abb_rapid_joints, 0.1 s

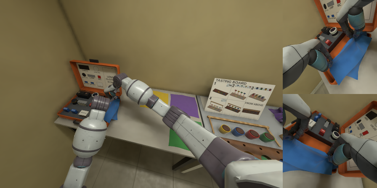R joints 61 5 -53 73 51 -67 -19, 732 202 896, 0 -1 -100, 39 92 -1, 0, tips 19 54 151, 29 69 155, 6 72 152. L joints 21 13 -13 121 -18 -108 54, 575 260 900, -1 0 -100, -65 -76 1, 0, tips 24 -55 150, 29 -73 154, 5 -65 153. Torso joints 543. Base. Head -5 45. Camera 143 -7 1524, 70 -6 -71, -9 -100 0
T_ROB_R: MoveAbsJ [61.3,4.7,-52.5,73.5,51.1,-67.4,-19.3], vmax, fine, tool0;
T_ROB_R: g_MoveTo 0.0;
T_ROB_R: Set_thumb [18.6,53.9,150.9];
T_ROB_R: Set_index [28.7,69.2,154.9];
T_ROB_R: Set_middle [6.2,71.9,152.1];
T_ROB_L: MoveAbsJ [20.9,13.4,-12.6,121.0,-18.5,-107.8,54.1], vmax, fine, tool0;
T_ROB_L: g_MoveTo 0.0;
T_ROB_L: Set_thumb [23.6,-55.4,149.6];
T_ROB_L: Set_index [29.4,-72.9,153.8];
T_ROB_L: Set_middle [5.4,-65.5,153.0];
Set_torso [542.8];
Set_base [0.0,0.0,0.0];
Set_head [-5.1,45.0];

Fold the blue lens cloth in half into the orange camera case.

T_ROB_R: MoveAbsJ [61.3,4.9,-52.5,73.9,51.1,-67.7,-19.1], vmax, fine, tool0;
T_ROB_R: g_MoveTo 0.2;
T_ROB_R: Set_thumb [24.4,73.5,142.8];
T_ROB_R: Set_index [28.7,49.5,146.7];
T_ROB_R: Set_middle [6.4,69.8,151.2];
T_ROB_L: MoveAbsJ [21.1,13.3,-12.7,121.2,-18.6,-108.2,54.0], vmax, fine, tool0;
T_ROB_L: Set_thumb [24.5,-70.8,142.9];
T_ROB_L: Set_index [29.1,-57.9,147.9];
T_ROB_L: Set_middle [6.0,-59.6,150.1];
Set_base [0.0,0.1,0.0];
